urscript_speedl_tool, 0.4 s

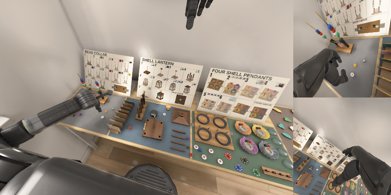R 115 78 348, 0 100 0, 25 0 97, 96, tips 15 -12 123, 21 106 124, 4 106 125, -13 107 122, -28 104 102. L -303 560 394, 0 100 0, 52 0 -85, 14, tips 17 -26 106, 17 -68 107, 7 -44 74, -10 -41 66, -22 -39 60. Base. Head 15 49. Camera 657, 0 76 65, 100 0 0

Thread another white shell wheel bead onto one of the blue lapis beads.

speedl(in_tool([0.000, 0.000, 0.000, 0.00, 0.00, 0.00]), a=5) # right
rq_move(0) # right
set_thumb([0.000, 0.000, 0.000]) # right
set_index([0.000, 0.000, 0.000]) # right
set_middle([0.000, 0.000, 0.000]) # right
set_ring([0.000, 0.000, 0.000]) # right
set_little([0.000, 0.000, 0.000]) # right
speedl(in_tool([-0.020, 0.037, 0.131, 0.00, 0.01, -0.04]), a=5) # left
rq_move(216) # left
set_thumb([0.000, 0.000, 0.000]) # left
set_index([0.000, 0.000, 0.000]) # left
set_middle([0.000, 0.000, 0.000]) # left
set_ring([0.000, 0.000, 0.000]) # left
set_little([0.000, 0.000, 0.000]) # left
set_base([0.000, 0.000, 0.000])
set_head([0.00, 0.00])
